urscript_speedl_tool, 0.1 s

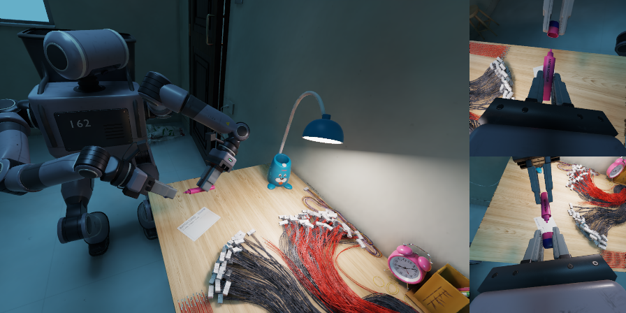R -146 452 501, 75 61 28, 56 -35 -75, 22. L -53 469 561, -47 65 -60, -53 34 78, 20. Camera 588, 5 53 85, 100 -10 0

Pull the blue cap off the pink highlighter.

speedl(in_tool([0.000, 0.000, 0.000, 0.00, 0.00, 0.00]), a=5) # right
rq_move(254) # right
speedl(in_tool([0.000, 0.000, 0.000, 0.00, 0.00, 0.00]), a=5) # left
rq_move(255) # left
